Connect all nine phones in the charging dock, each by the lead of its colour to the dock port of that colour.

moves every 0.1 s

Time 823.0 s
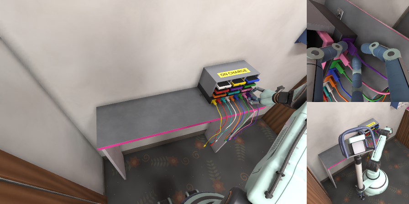C550 R654663398482571568516570431026t500472648i517506647m485507646e610569310 E485550

Ri497500501m496504503
Ri497501499m502499500
Rm505497499
hold
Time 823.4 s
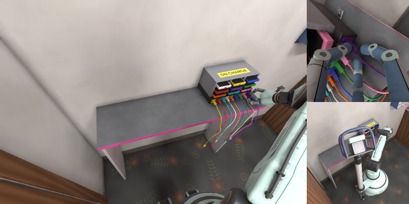C550 R654663398482571568516570431020t500478649i513506647m485509647e610569310 E485550

Rm502498500
hold
hold
hold
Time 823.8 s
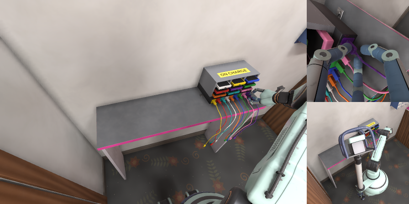C550 R654663398482571568517570431019t500478649i513506647m486508647e610569310 E485550

hold
R503489487
R505478474
R499475466i500501500
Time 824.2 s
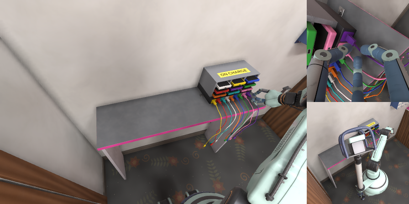C550 R655657390483571568516570431018t500479649i513506647m486508647e610563307 E485550

R490479462
R486481462
R485481462
R485481461
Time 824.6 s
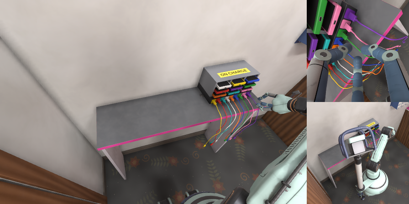C550 R649648374483571568516570431018t500479649i513507647m486507647e606548299 E485550

R485481461
R486481462
R486481462
R485481462
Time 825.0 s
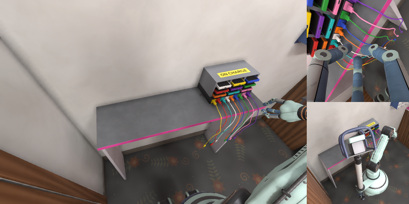C550 R643640357483571568516570431018t500480649i513507647m486507647e600535289 E485550

R486483464
R491489477
hold
hold
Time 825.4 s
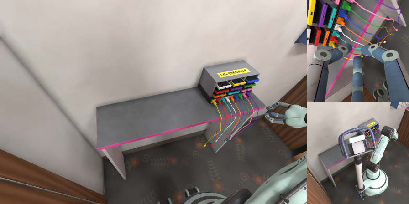C550 R640636349483571568517570431018t500480649i513507647m486507647e595529284 E485550

hold
hold
B498497500
B495491500
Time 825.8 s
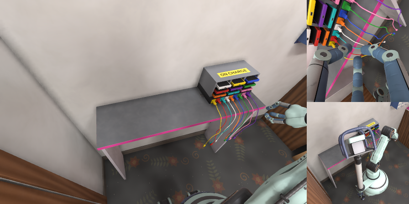C550 R640636349483571568517570431018t500480649i513507647m486507647e596529284 E485550

B492485500
R503501499 B489479500
B486474500
B483470500
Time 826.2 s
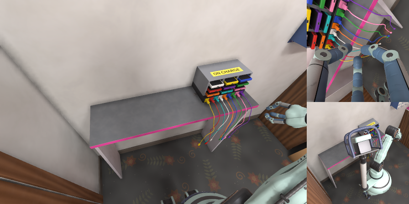C550 R640636349483571568517570430018t500480649i513507647m486507647e594529284 E485550

B482467499
B481466499
B481465500
B481466500
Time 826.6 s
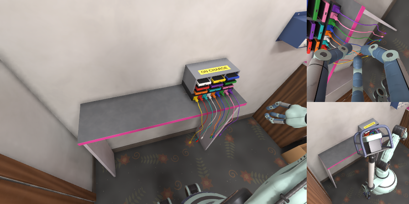C550 R640636349483571568517570431018t500480649i513507647m486507647e593529284 E485550

B483469500
B485472500
B487475500
B489480499
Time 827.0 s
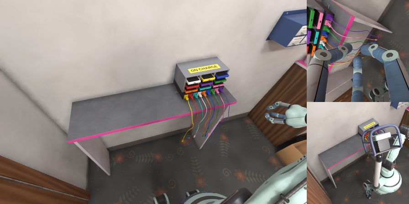C550 R640636349482571568517570431018t500480649i513507647m486507647e594529284 E485550

B492486499
B495492500
hold
hold
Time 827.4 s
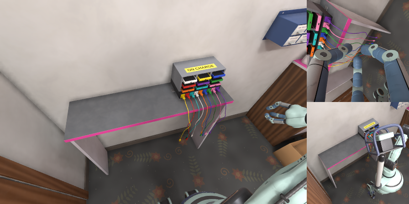C550 R640636349482571568517570431018t500480649i513507647m486507647e596529284 E485550

hold
R500504499
R501510498e499510500
R501517499e497519500
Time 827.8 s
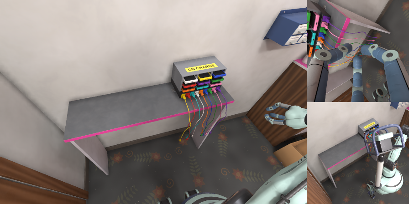C550 R640637348483572567517570430018t500480649i513507647m486507647e596528283 E485550

R500523499e497525501
R500524499500500500500e500525502
R500523501e500523502
R500520502e499521501
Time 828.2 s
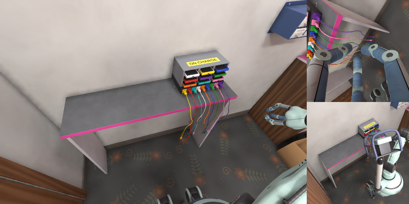C550 R640638348482572567517570430018t500480649i513507647m486507647e596529284 E485550

R500518500e498519500
R500520500e499520501
R500519501e499520501
R500518501e499519501
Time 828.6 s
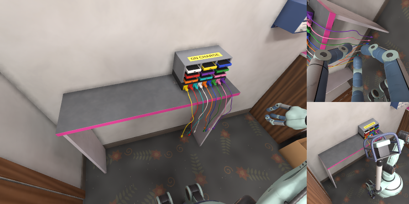C550 R640638348482572567517570430018t500480649i513507647m486507647e595530284 E485550

R499519500e499519501
R499520500e499520502
R500516501e497518501
R500509501e497513500
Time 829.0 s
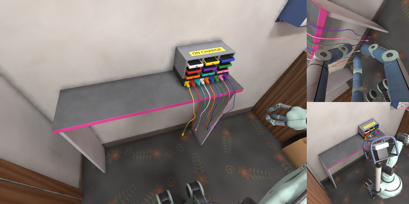C550 R640637347482572567516570430018t500480649i513507647m486507647e595530284 E485550

R500502500
hold
hold
hold
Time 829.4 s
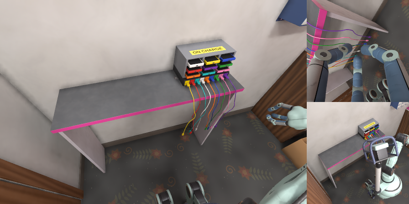C550 R640636347482572567517570430018t500480649i513507647m486507647e594530283 E485550

hold
E495506
E481523
E465543
E459550
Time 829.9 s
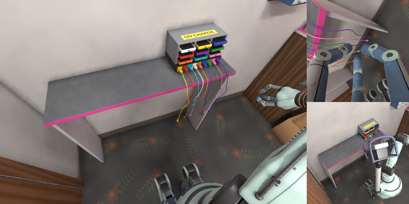C556 R630634360476572566523570432018t500480649i513507647m486507647e590528293 E480556

E469537
hold
hold
hold
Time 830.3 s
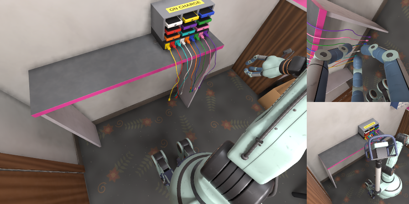C562 R619633372471572563528570434018t500480649i513507647m486507647e584527302 E475562

hold
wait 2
R504500490501500500500
R505497483502499499500
R494490495505493492500
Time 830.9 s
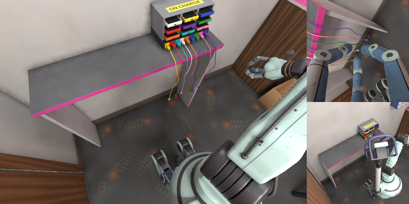C562 R620632368471571564529571435018t500480649i513507647m486507647e585526300 E475562

R480483513510487485500
R472482524513483480500
R472485527514481477500
R470493526514480476500
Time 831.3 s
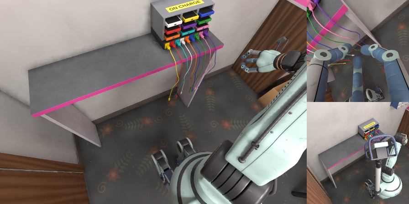C562 R609625377475567570562567459018t500480649i513507647m486507647e575521299 E475562

R467503522512480476500
R469517514509480476500
R472529505507481476500
R477535498505482476500
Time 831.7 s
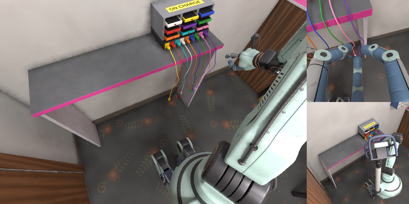C562 R596631383478565573590542490018t500480649i513507647m486507647e570522304 E475562

R481537493503482475500
R484538491501481474500
R486537491499481474500
R486538491498480474500
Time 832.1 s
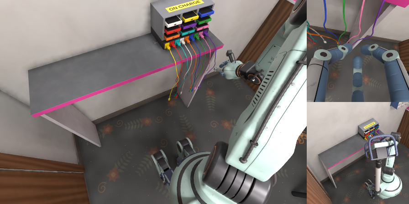C562 R589648380484570569598505517018t500480649i513507647m486507647e569527310 E475562

R487538492497479474500
R488538494497477474500
R489538495496476475500
R490539498495476476500
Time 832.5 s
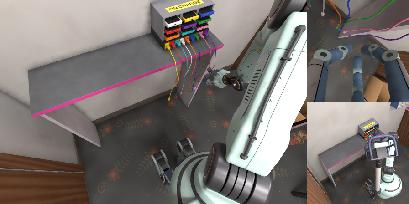C562 R584665377491578562583471548018t500480649i513507647m486507647e568535319 E475562

R490540501494476477500
R491541505494475477500
R493543509495474478500
R495546514495474479500
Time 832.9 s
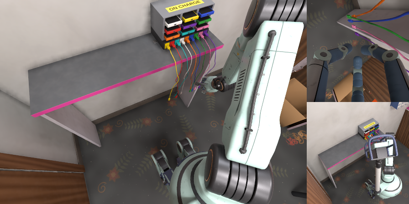C562 R580684380498585553546453576018t500480649i513507647m486507647e565547330 E475562

R496548517495475480500
R497544519497480484500
R499537520499487490500
R501528518500493495500
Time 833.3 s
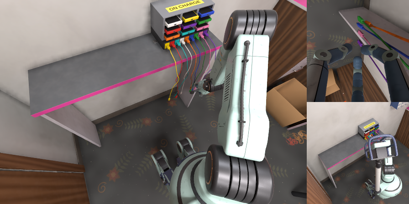C562 R579703388504587549510450586018t500480649i513507647m486507647e563565339 E475562

R501520515
R501510508
hold
hold
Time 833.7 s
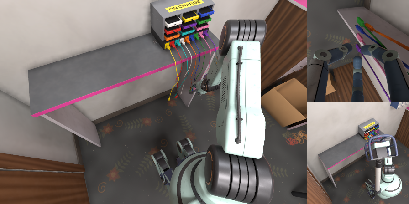C562 R579708392504587550507450586018t500480649i513507647m486507647e563571341 E475562

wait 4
R501500500
hold
hold
hold
Rt500501498i505503500m495503500
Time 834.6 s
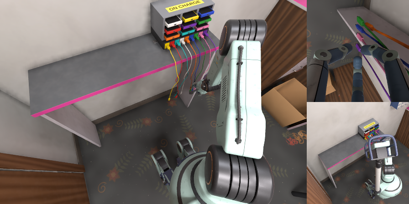C562 R580708392504587550507450586018t500480649i513507647m486507647e563571341 E475562

Rt500500498
Rt500499498
hold
hold
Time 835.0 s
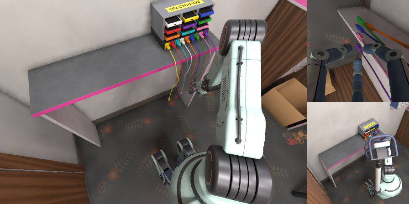C562 R580708392504587550507450586025t500479647i518510647m482510647e563571341 E475562

hold
hold
hold
hold
R498509505498507500500
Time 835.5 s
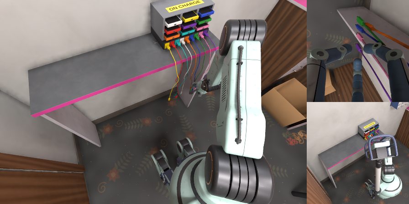C562 R580708392504587550507450586026t500479647i518510647m481510647e563571341 E475562

R497517508497513502500
R497513505498510502500
hold
R500500500
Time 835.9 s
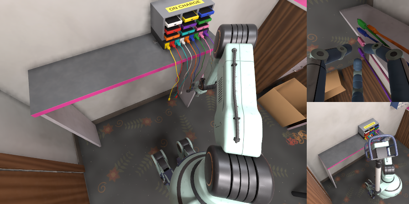C562 R579713394508588546520453586026t500479647i518510647m481510647e561575343 E475562

hold
hold
hold
hold
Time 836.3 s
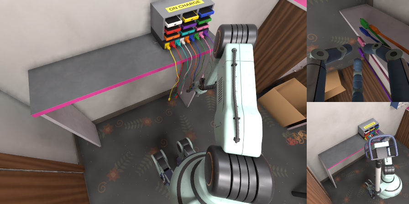C562 R579713394508588546520453586026t500479647i518510647m481510647e561575343 E475562

hold
R501502502
R501504503500501500500
R501504504
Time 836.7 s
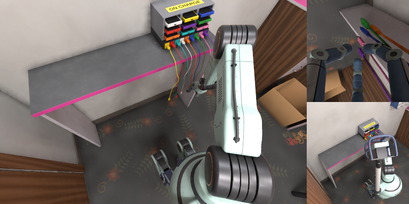C562 R579714394509588546520453586026t500479647i518510647m481510647e561576343 E475562

R500503504499502501500
R500504503
R501504503500501500500
R501504504500502500500
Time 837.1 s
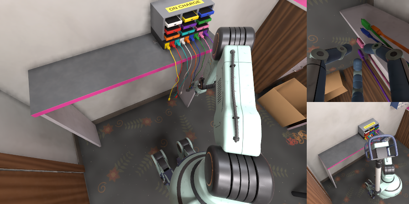C562 R579716396509589546522454586026t500479647i518510647m481510647e561578343 E475562

R500504504
R500504504500501501500
R501504504500501501500
R501504504499502500500
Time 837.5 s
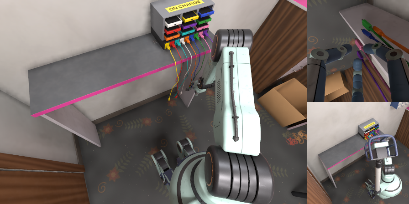C562 R580717398509589545525454585026t500479647i518510647m481510647e561580344 E475562

R500504503499502500500
R500502502
hold
hold
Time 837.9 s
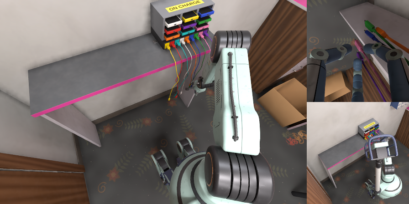C562 R580718399510589544526455585026t500479647i518510647m481510647e561581344 E475562

hold
Rt500518497i486492497m510495500
Rt500520496i485492496
Ri485492495
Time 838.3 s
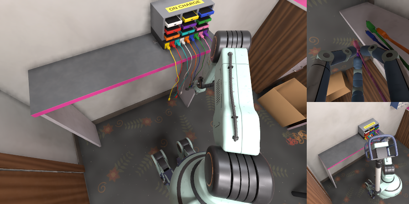C562 R580718399510589544526455585005t500493645i509505645m488507648e561581344 E475562

Rt500507497
Rt500504498i490492494m502498499
Ri488491493m503497498
Rm505497497
